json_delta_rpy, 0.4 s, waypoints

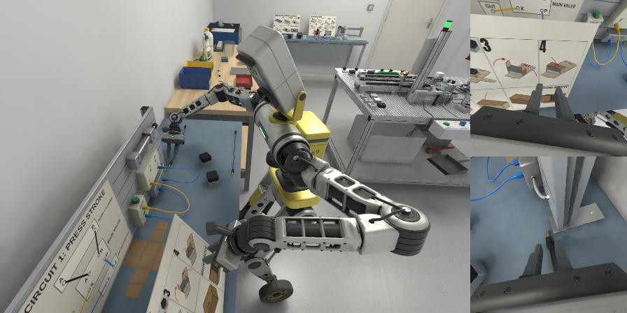R 496 -312 35, 21 63 -75, 95 -31 1, 24. L 360 375 218, 54 -29 -79, -47 -88 0, 24. Base. Camera 374 717 834, -17 -76 -62, -98 20 2

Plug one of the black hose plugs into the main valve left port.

{"right": {"position": {"x": 5.6, "y": 14.0, "z": -17.4}, "rotation": {"roll": 0.0, "pitch": -0.1, "yaw": -0.2}}, "left": {"position": {"x": -0.2, "y": -0.1, "z": 0.3}}, "base": {"forward": 0.2, "left": 0.0, "turn_left": 0.0}}
